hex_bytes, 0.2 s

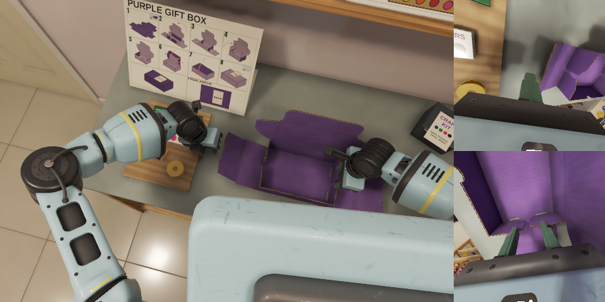R 337 895 217, -4 100 1, 23 0 97, 44. L -39 900 304, 33 94 -7, 92 -33 -22, 0. Base. Camera 977, 0 95 32, 100 0 0

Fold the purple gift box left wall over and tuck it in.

8008008008008008009547F582A91B7EA7E27F5FFF800800800
